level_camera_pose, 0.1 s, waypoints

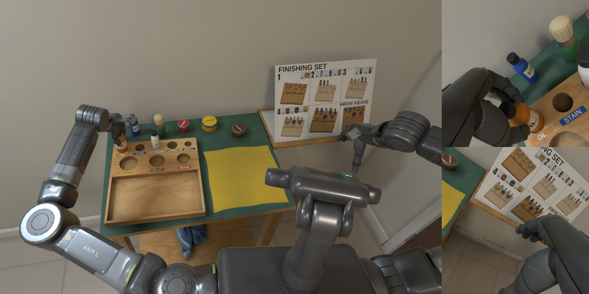R 404 618 534, 0 100 0, -6 0 100, 96, tips 15 -12 123, 21 106 124, 4 106 125, -13 107 122, -28 104 102. L -324 754 689, 1 100 1, 8 1 -100, 29, tips 15 -22 125, 24 -66 126, 6 -67 125, -11 -43 56, -22 -42 51. Base. Camera 842, 4 75 66, 100 -5 0
R601654384500600500494500600096t500500500i500500500m500500500r500500500l500500500 L419688422501600501508501400029t500500500i500500500m500500500r500500500l500500500 B500500500

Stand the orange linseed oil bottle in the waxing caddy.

R601655384500600500494500600096 L419690422500600500507500400014t502479495i498511497m501510497
